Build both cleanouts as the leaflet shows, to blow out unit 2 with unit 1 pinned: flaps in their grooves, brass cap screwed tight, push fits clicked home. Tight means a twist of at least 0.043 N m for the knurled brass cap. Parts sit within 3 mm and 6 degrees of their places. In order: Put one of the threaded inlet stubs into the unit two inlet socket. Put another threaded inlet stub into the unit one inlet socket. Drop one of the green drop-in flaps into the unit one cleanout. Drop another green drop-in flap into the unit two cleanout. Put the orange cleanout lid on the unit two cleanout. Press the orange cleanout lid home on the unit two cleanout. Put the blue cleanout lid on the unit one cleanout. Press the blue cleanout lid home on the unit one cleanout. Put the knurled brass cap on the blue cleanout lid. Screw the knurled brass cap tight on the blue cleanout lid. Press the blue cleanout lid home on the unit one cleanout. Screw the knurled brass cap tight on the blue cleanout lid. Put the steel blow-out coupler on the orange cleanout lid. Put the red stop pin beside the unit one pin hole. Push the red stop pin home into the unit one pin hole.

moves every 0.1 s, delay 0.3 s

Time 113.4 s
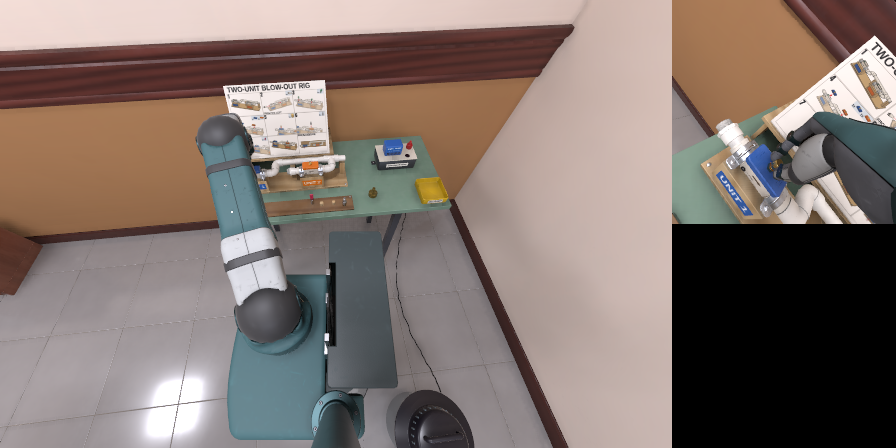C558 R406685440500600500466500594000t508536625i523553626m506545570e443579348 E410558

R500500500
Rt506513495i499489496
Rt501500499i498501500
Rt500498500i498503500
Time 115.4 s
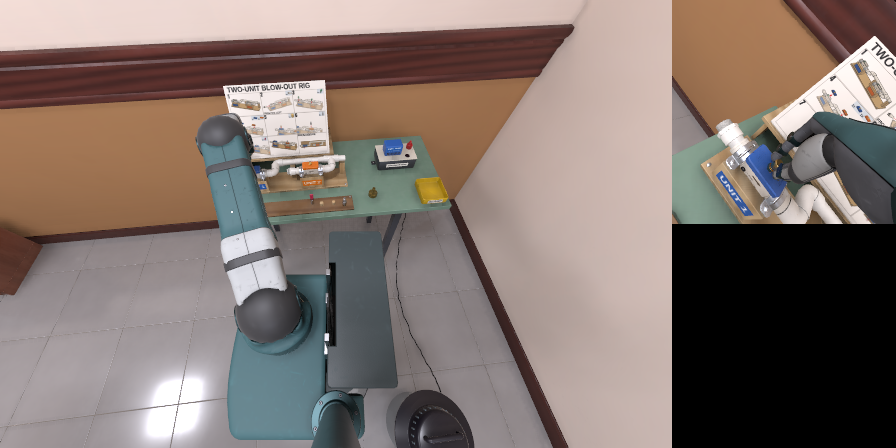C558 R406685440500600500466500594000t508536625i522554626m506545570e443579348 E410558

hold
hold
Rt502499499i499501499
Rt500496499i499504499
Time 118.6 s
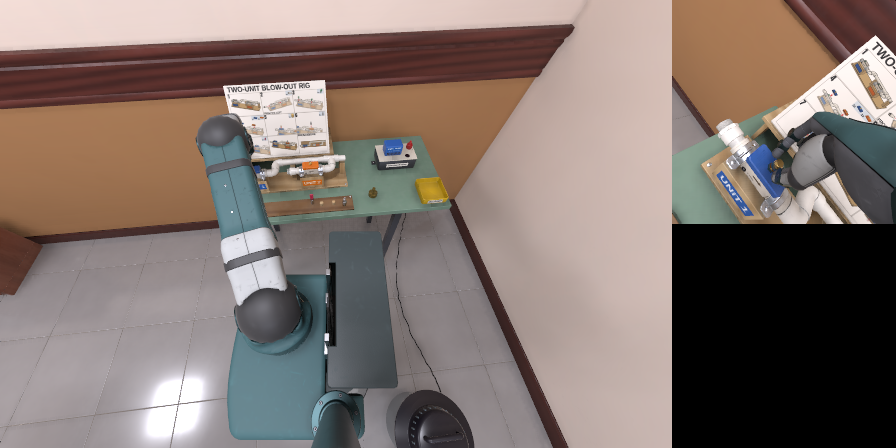C558 R406685440500600500466500594004t506533625i525558626m506545570e443579348 E410558

R500500500t510507499i497493498
Ri497493497
Rt510508498
Rt510509497i497492496
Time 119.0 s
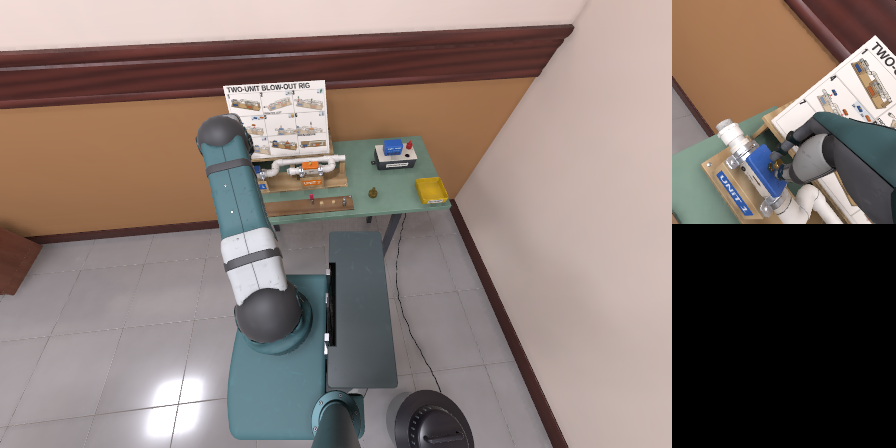C558 R406685440500600500466500594000t506538625i524552626m506545570e443579348 E410558

Rt510510497i497491496
Ri497491496
Rt509511496i497490496
Rt509512496
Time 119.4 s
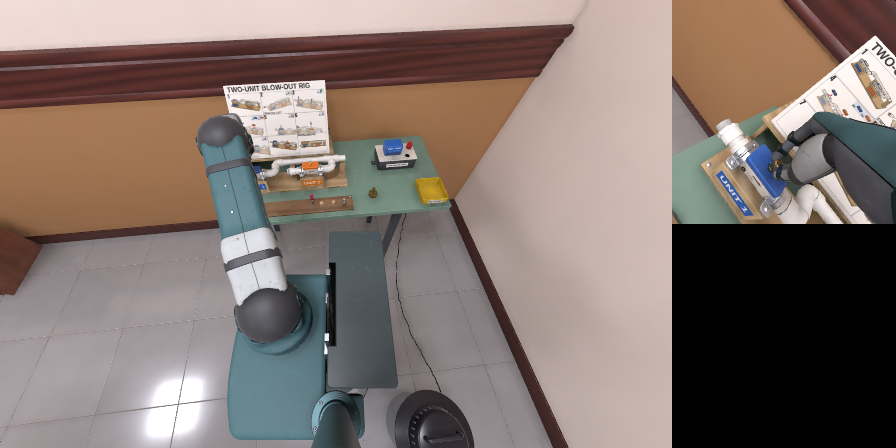C558 R406685440500600500466500594000t509536625i522554626m506545570e443579348 E410558

hold
Rt503499500i500502500
Rt501496500i500505500
Rt498496500
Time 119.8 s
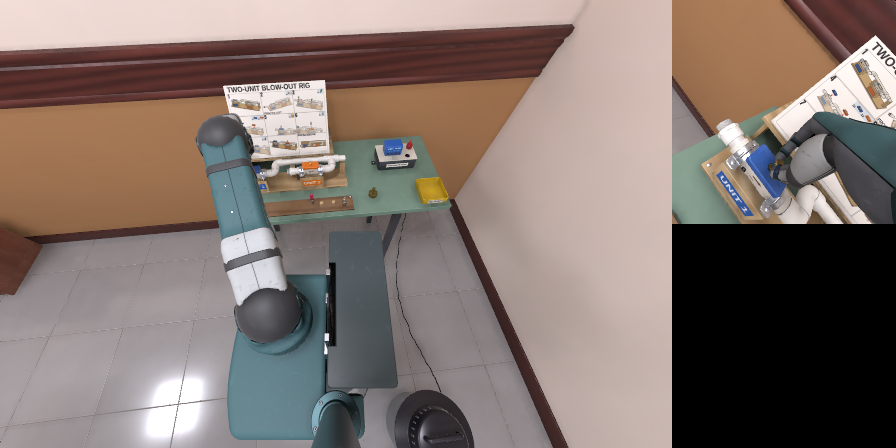C558 R406685440500600500466500594001t514534625i516556626m506545570e443579348 E410558

Rt495498500i504502500
Rt490501500i508499500
Rt489504500i510496500
Rt492506499i507494499
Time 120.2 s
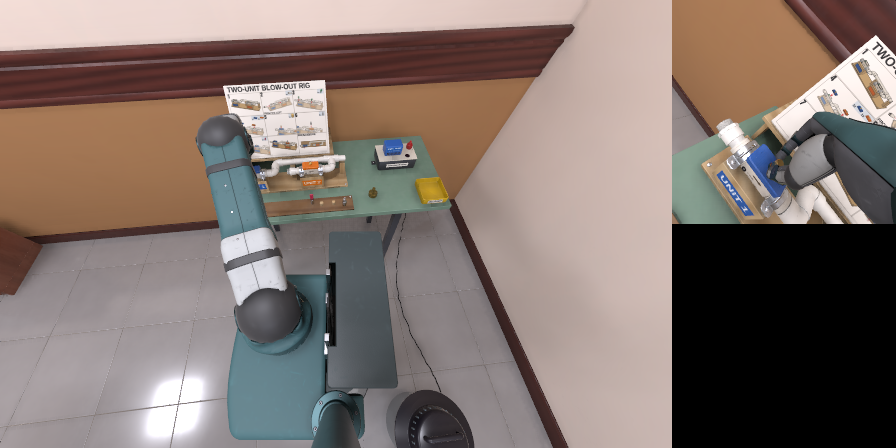C558 R406685440500600500466500594005t517532625i516559626m506545570e443579348 E410558

Rt499508499i502493499
Rt506510499i497490498
Rt509511498i494488497
Rt510507499i495492498
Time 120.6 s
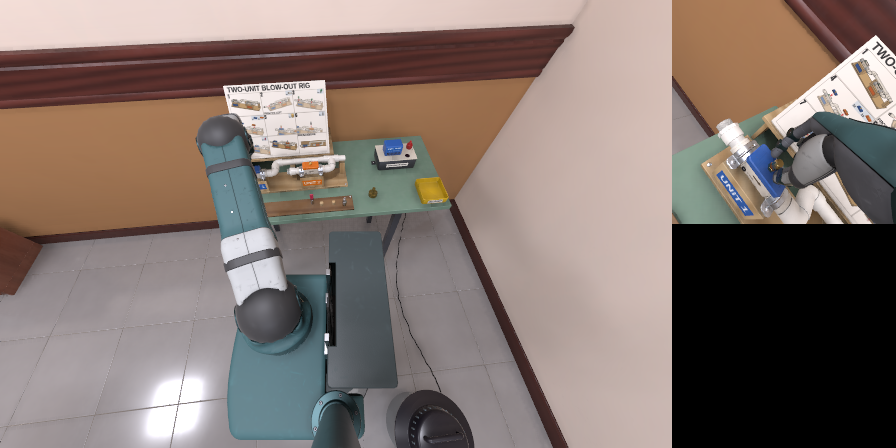C558 R406685440500600500466500594002t505534625i526557626m506545570e443579348 E410558

hold
Rt510508498i498493497
Ri497492496
Rt509510497
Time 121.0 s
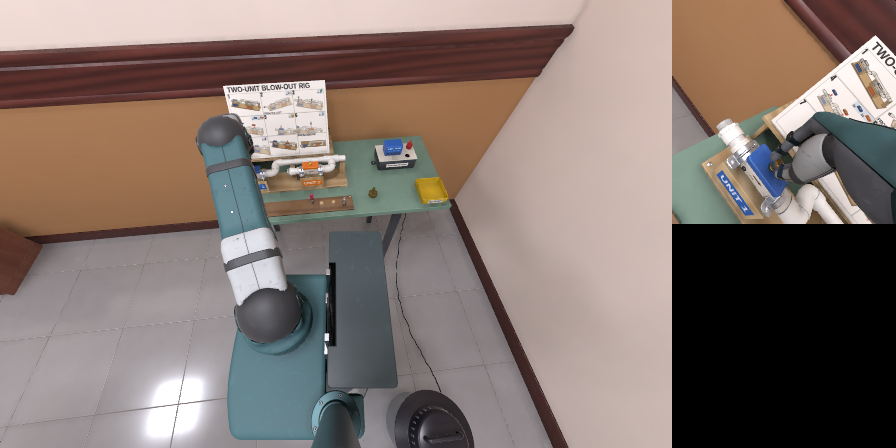C558 R406685440500600500466500594000t507537625i523552626m506545570e443579348 E410558

Rt509511496i497491496
Ri498490496
Rt507513496
hold
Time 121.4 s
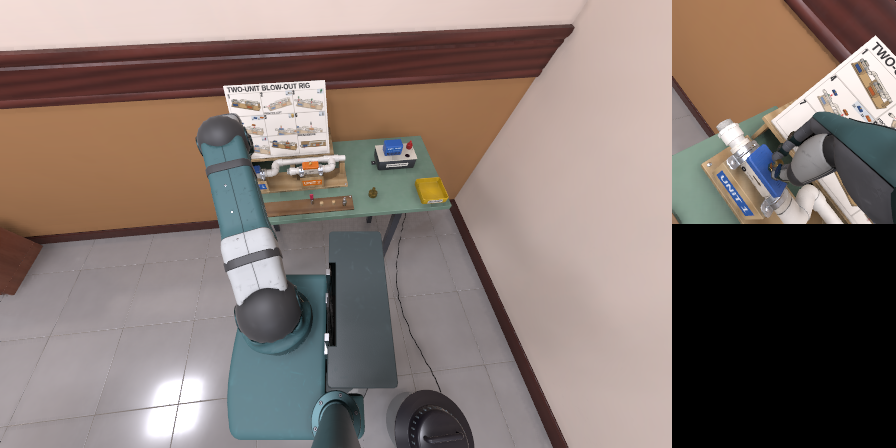C558 R406685440500600500466500594000t511535625i520555626m506545570e443579348 E410558

Rt500500499i498501500
Rt499496499i498504500
Rt499496499i499505499
Rt497497500i502503500
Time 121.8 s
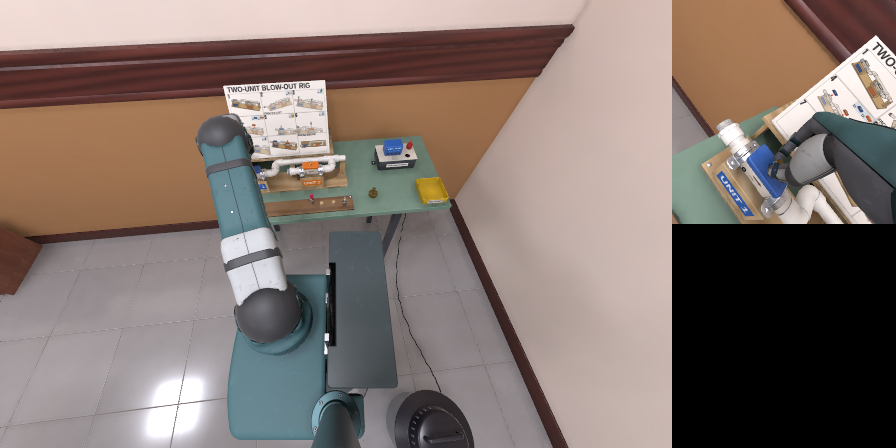C558 R406685440500600500466500594001t517534625i517556626m506545570e443579348 E410558

Rt492500500i506501500
Rt489503500i510497500
Rt489506500i509495500
Rt495507500i504494499
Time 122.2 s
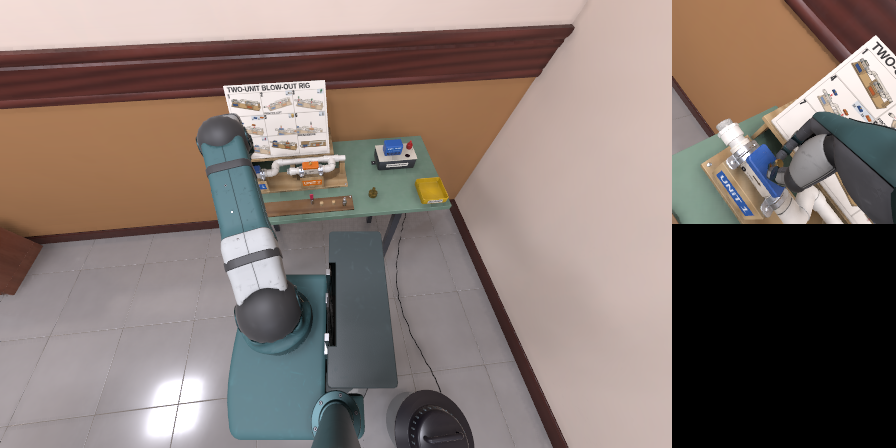C558 R406685440500600500466500594006t516531624i516559625m506545570e443579348 E410558

Rt503509499i498491498
Rt509511499i495488497
Rt511507499i495492498
hold
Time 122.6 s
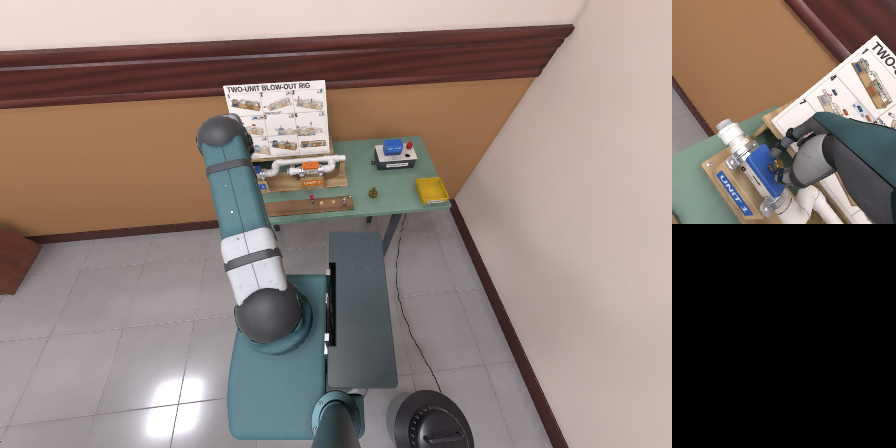C558 R406685440500600500466500594001t504535625i527556626m506545570e443579348 E410558

Rt510507498
hold
Rt509510497i497492496
Rt510510497i497491496
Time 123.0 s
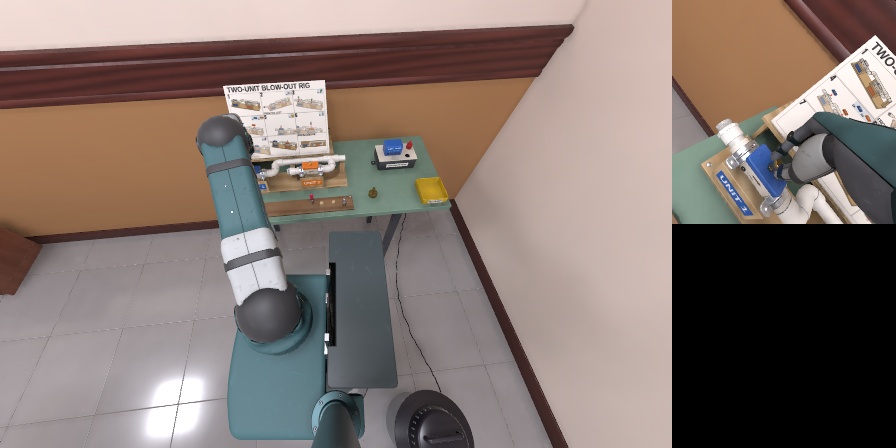C558 R406685440500600500466500594000t508537625i523553626m506545570e443579348 E410558

Ri497490496
Rt509512496
Ri499489496
Rt502501499i498500499
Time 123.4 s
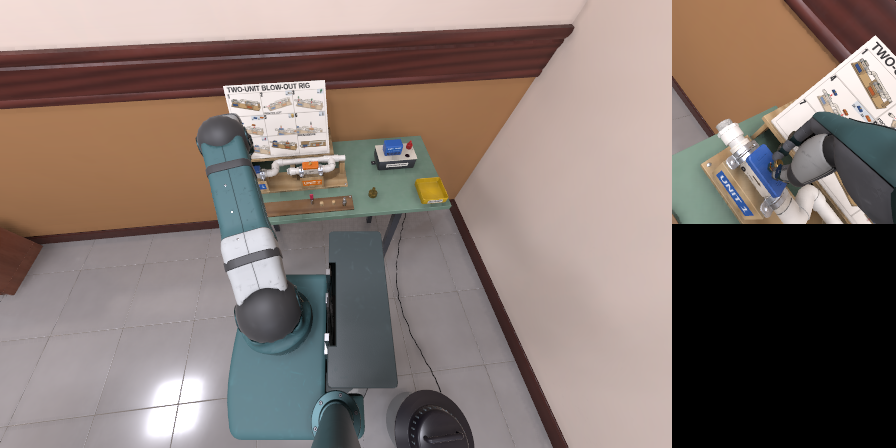C558 R406685440500600500466500594000t510535625i520555626m506545570e443579348 E410558

Rt500498500i499503500
Rt499495500i499505500
Rt498497500i501503500
R500500500t494498500i505501500
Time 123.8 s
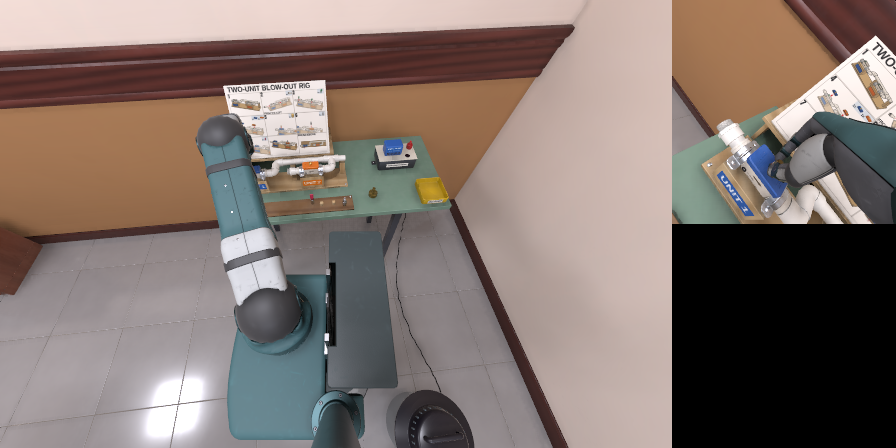C558 R406685440500600500466500594002t517534625i516557626m506545570e443579348 E410558

Rt490502500i509498500
Rt489505500i510496500
Rt493507499i506494499
Rt500508499i500492499
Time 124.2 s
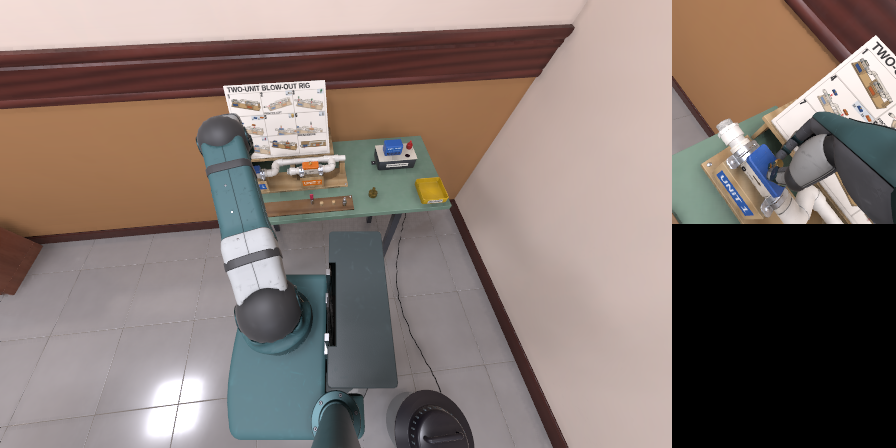C558 R406685440500600500466500594007t514530625i517560626m506545570e443579348 E410558

Rt507510498i496490497
Rt510511498i495489496
R500500500t510507499i496493498
hold
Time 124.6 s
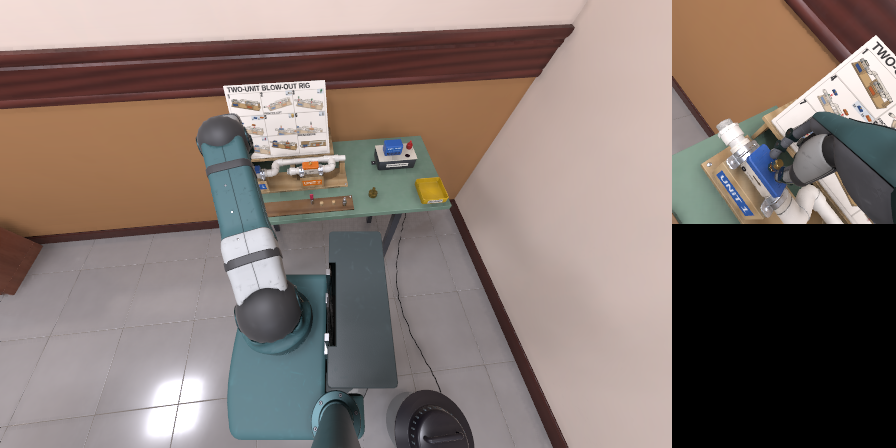C558 R406685440500600500466500594000t505536624i526554626m506545570e443579348 E410558

Rt510508498i497493497
Ri497492496
Rt510510497i497491496
Rt509511496i497491496
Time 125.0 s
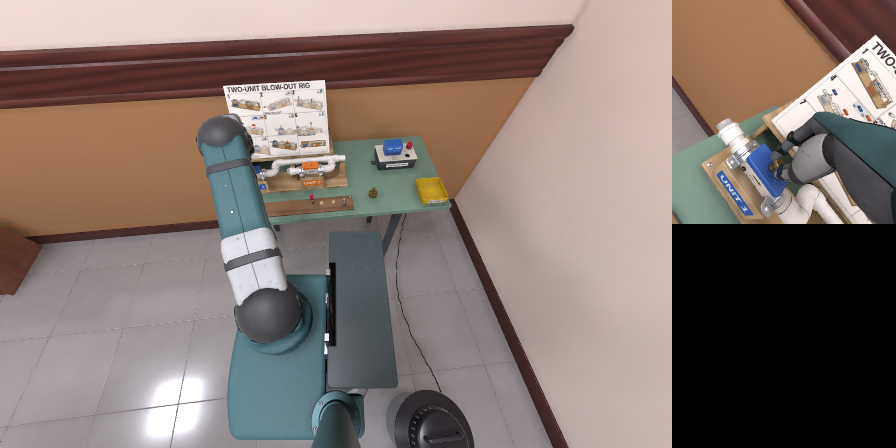C558 R406685440500600500466500594000t508537625i523553626m506545570e443579348 E410558

Rt508512496i497490496
hold
Rt505513496
Rt500499499i500502500
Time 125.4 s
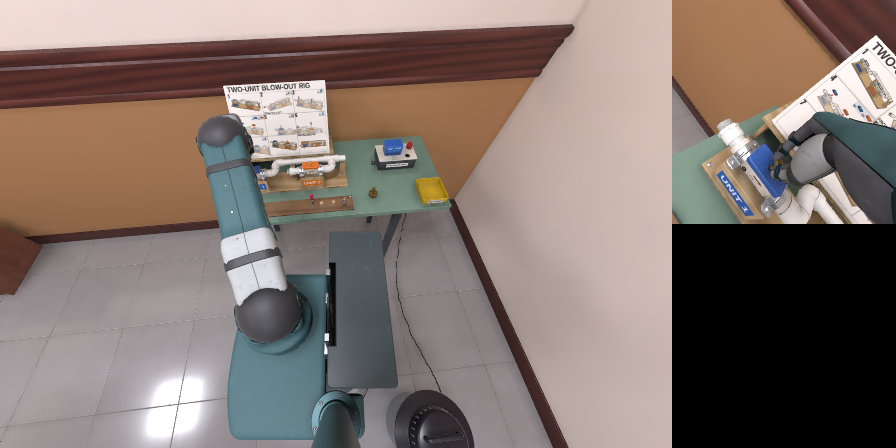C558 R406685440500600500466500594000t513534625i520555626m506545570e443579348 E410558

Rt499496499i499505500
Rt498495500
R500500500t495497500i503503500
Rt491500500i508500500
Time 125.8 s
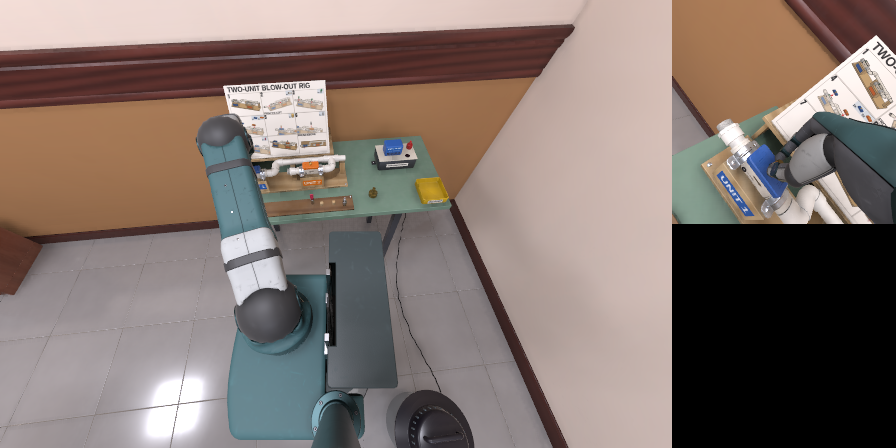C558 R406685440500600500466500594002t518534625i516557626m506545570e443579348 E410558

Rt488504500i510496500
Rt490506500i508495500
Rt497508499i503493499
Rt505510499i497491498
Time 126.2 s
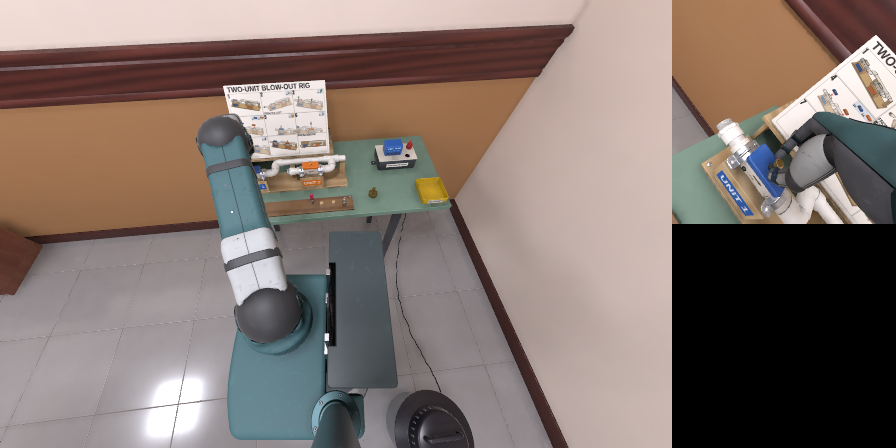C558 R406685440500600500466500594008t512530625i519560626m506545570e443579348 E410558

Rt510511498i495488496
Rt511507499i496492498
hold
Ri497493497
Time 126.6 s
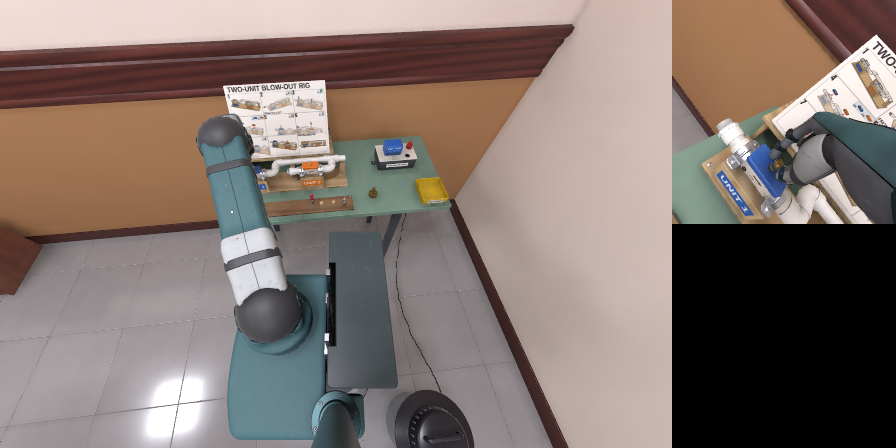C558 R406685440500600500466500594000t505537624i526553625m506545570e443579348 E410558

Rt509509498i496493497
Rt509510497i496492496
Rt509511496
Rt509512496i497491496
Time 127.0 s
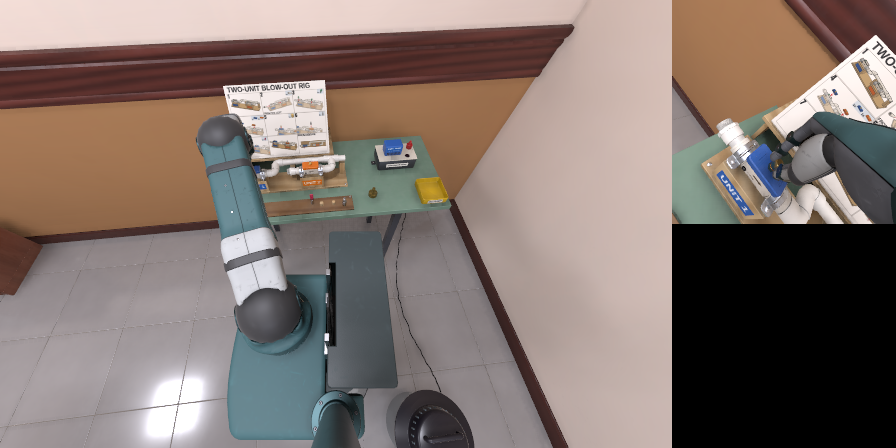C558 R406685440500600500466500594000t508536625i523552626m506545570e443579348 E410558

Ri498490496
hold
Rt501500499i499501500
Rt499497499i499504500
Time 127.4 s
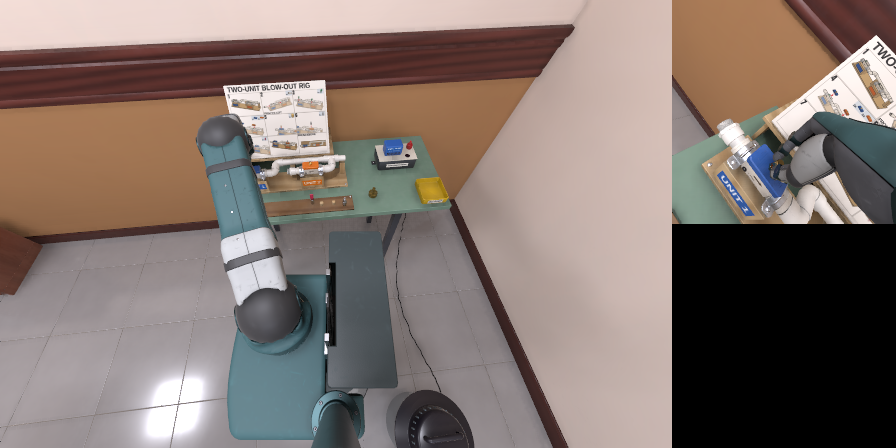C558 R406685440500600500466500594001t513534625i519555626m506545570e443579348 E410558

Rt499496499i499505500
Rt497497500i501503500
Rt493499500i506501500
Rt489503500i509498500
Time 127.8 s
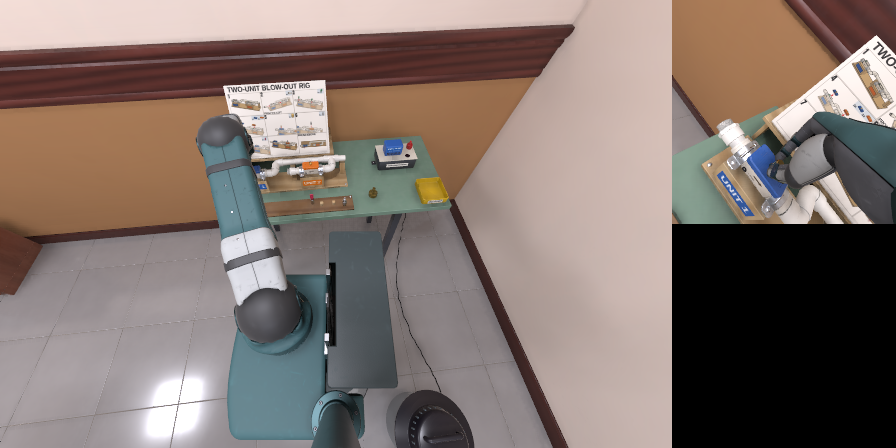C558 R406685440500600500466500594003t517533625i516557626m506545570e443579348 E410558

Rt489505500i510495500
Rt494506500i505494500
Rt502508499i499492498
Rt508511499i495489497
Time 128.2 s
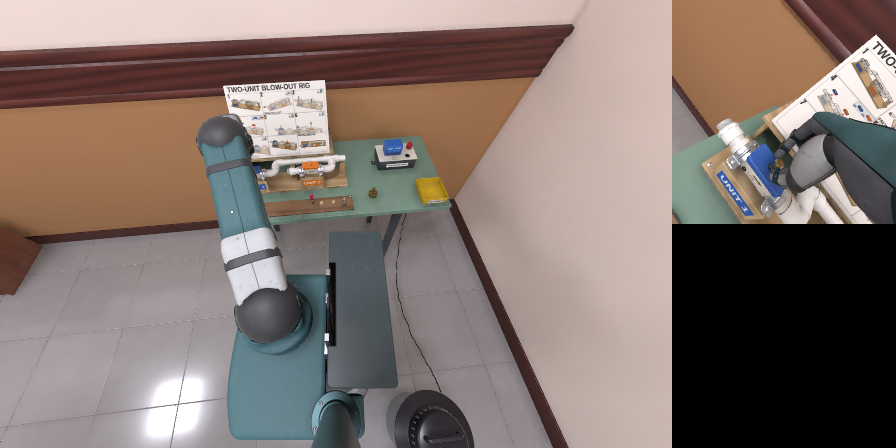C558 R406685440500600500466500594006t510531624i521560626m506545570e443579348 E410558

Rt510511498i495489496
R500500500t510507499i497493498
Ri497493497
Rt510508498
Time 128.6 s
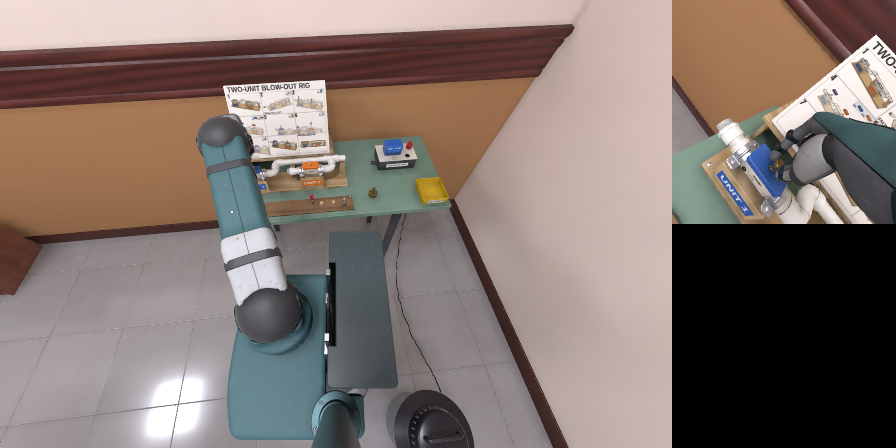C558 R406685440500600500466500594000t506538624i524552625m506545570e443579348 E410558

Rt510509497i497492496
Ri497491496
Rt510510496i496491496
Rt510511496i497490496
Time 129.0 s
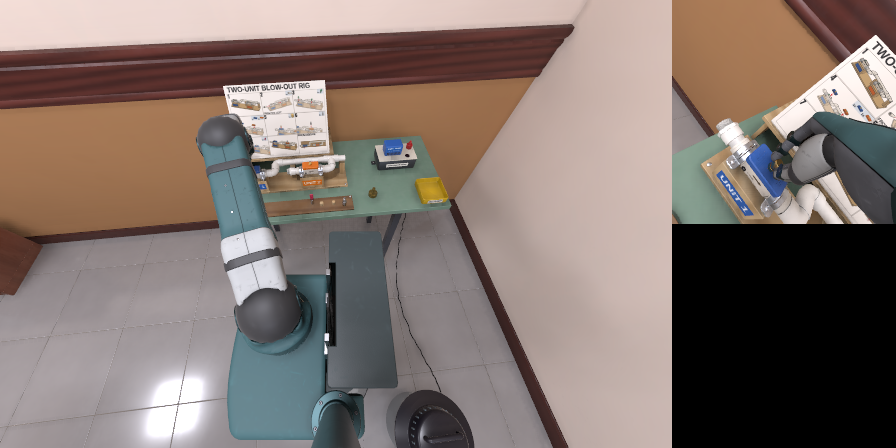C558 R406685440500600500466500594000t508536625i522553626m506545570e443579348 E410558

hold
hold
Rt500499500i499502500
Rt499495500i499505500
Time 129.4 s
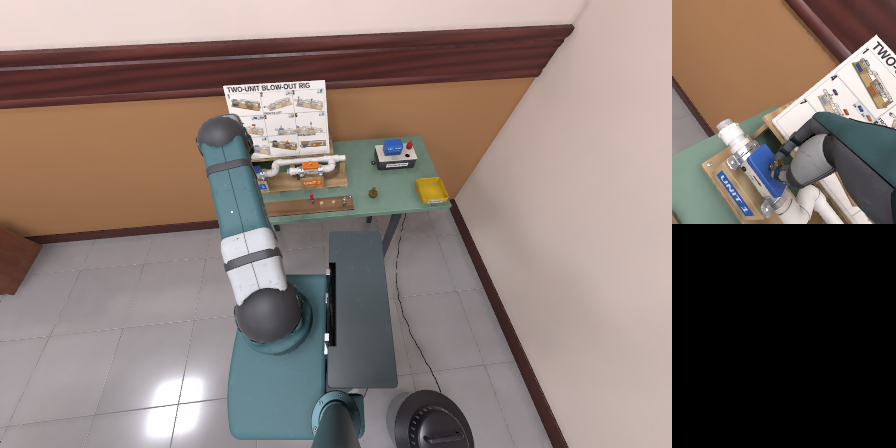C558 R406685440500600500466500594001t513534625i517556626m506545570e443579348 E410558

Rt498495500
Rt495498500i504502500
Rt490501500i508499500
Rt488505500i510496500
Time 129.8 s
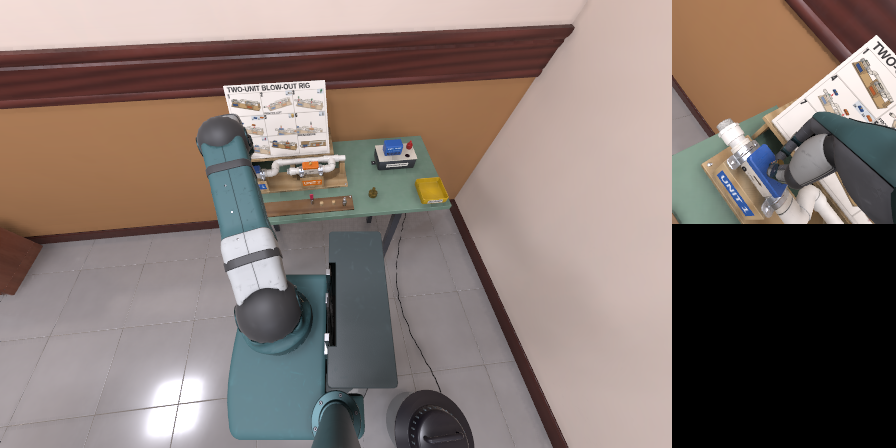C558 R406686440500600500466500594003t517533625i516557626m506545570e443579348 E410558

Rt492506500i508495500
Rt499508499i502493499
Rt506510499i497490498
Rt509511498i494488496
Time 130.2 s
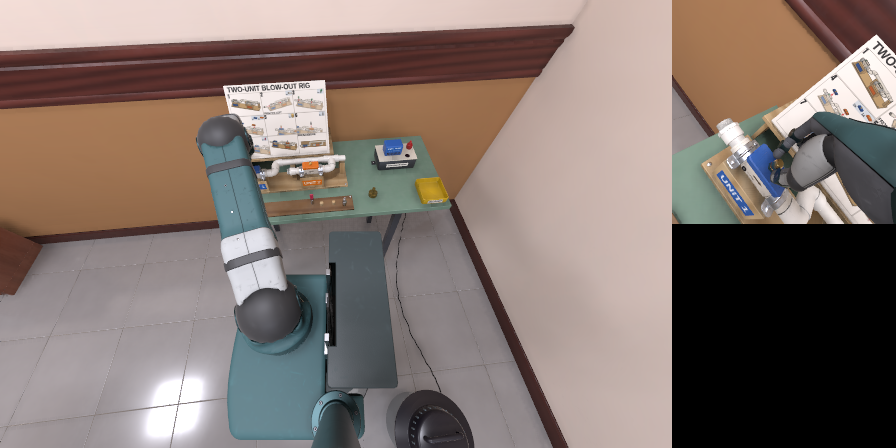C558 R406685440500600500466500594005t507532625i523559626m506545570e443579348 E410558

Rt510507499i496492498
Ri497493498
Ri497493497
Rt509508498
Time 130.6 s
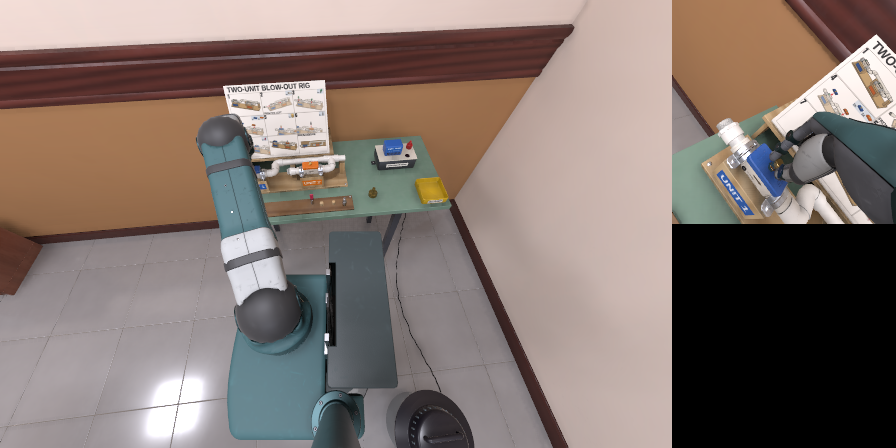C558 R406685440500600500466500594000t506538625i524552626m506545570e443579348 E410558

Rt508509497
Rt508510497i497492496
hold
Rt507511497
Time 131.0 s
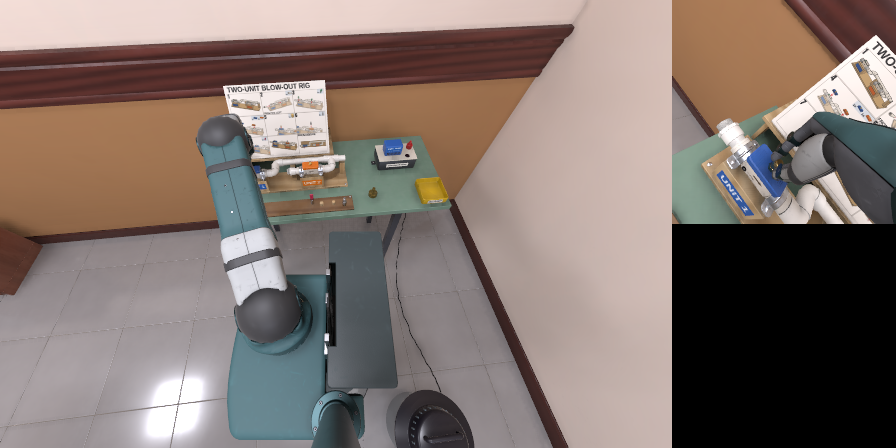C558 R406685440500600500466500594000t509535625i522553626m506545570e443579348 E410558

hold
Rt502512496
Rt499505498i501497498
Rt497498499i502503500
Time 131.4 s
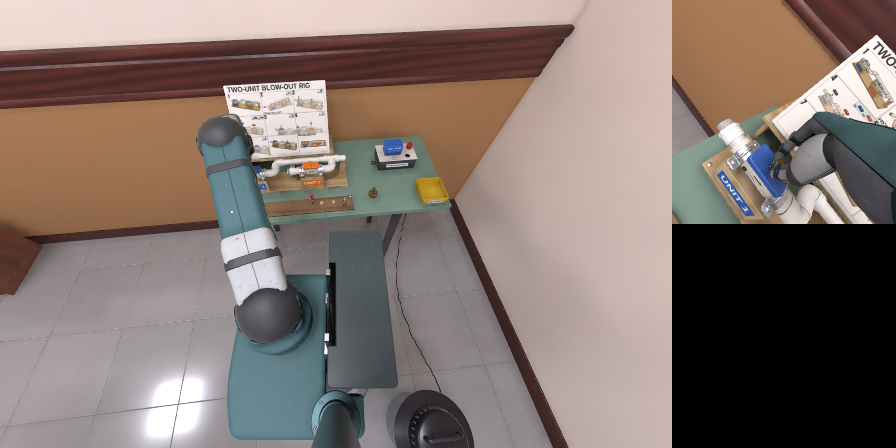C558 R406686440500600500466500594001t513534625i519555626m506545570e443579348 E410558

Rt497496499i501505500
Rt499497499
Rt501498500i497503500
Rt503498500
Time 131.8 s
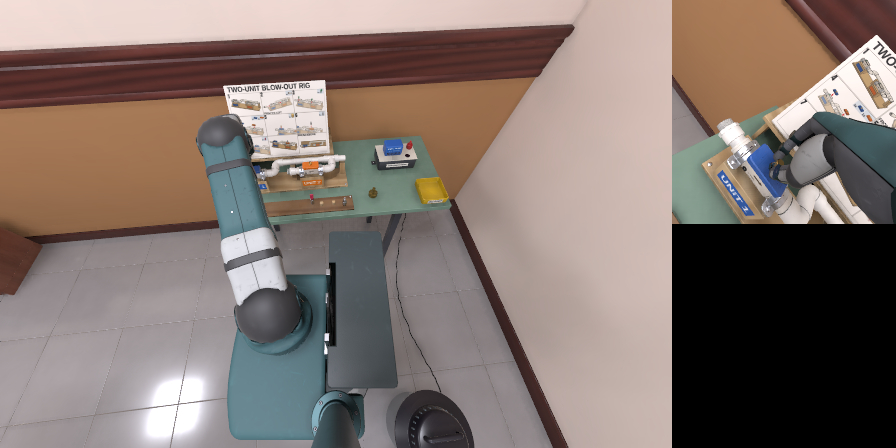C558 R406686440500600500466500594002t513533625i520557626m506545570e443579348 E410558

Rt504499500i497501500
Rt500501500i501500500m500500501
Rt501501500i499501500m500499504
Ri498501500m500499504
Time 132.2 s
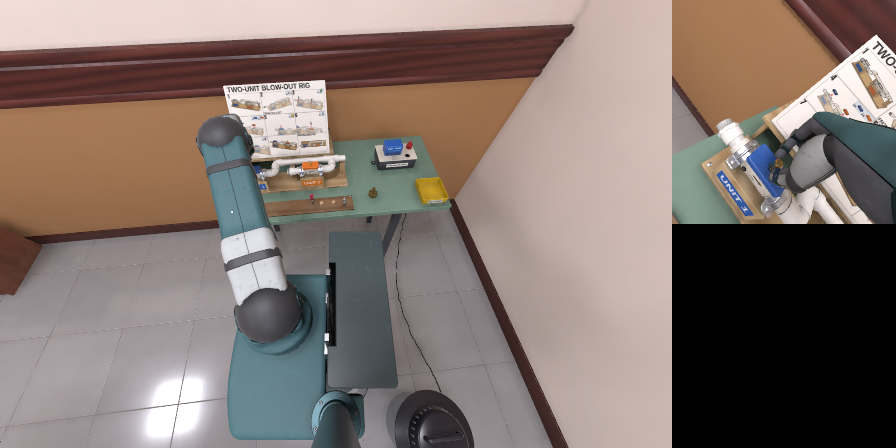C558 R406685440500600500466500594008t513530624i518561626m506545570e443579348 E410558

Rm500499503
R501500499i499501500
R501501498499500500500
hold
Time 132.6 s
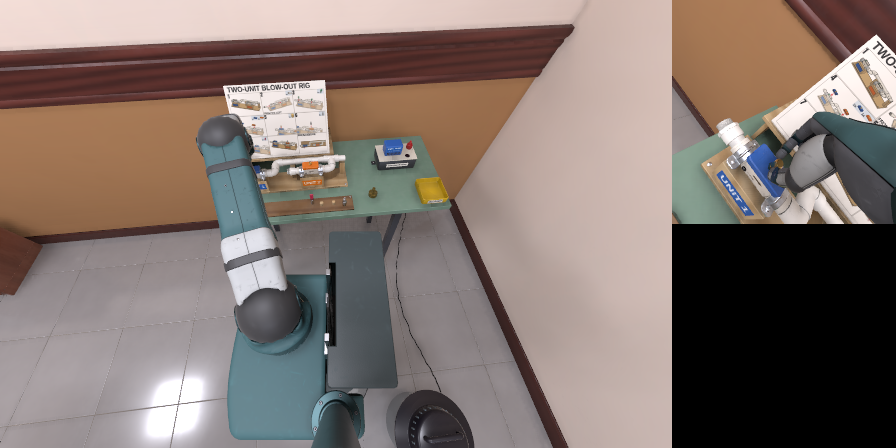C558 R406685440500600500466500594007t514531624i517562626m506544573e443579348 E410558

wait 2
Rt500505500i500494500
hold
Ri500494500
Rt500504500i500499499
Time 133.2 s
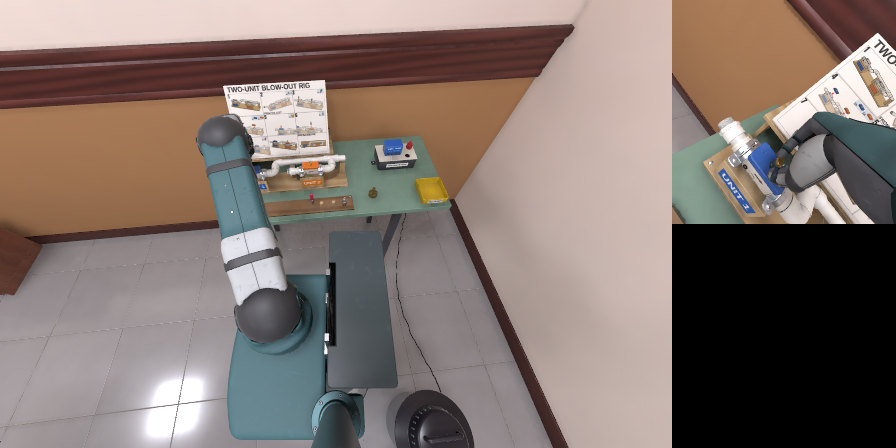C558 R406686440500600499466501594007t515531624i516562626m506543574e443579348 E410558

Rt501503499i501494498
Rt501508497i502489496m500500498
Rt502512496i503484495m500500497
Rt501512496m500500497
Rm500500497
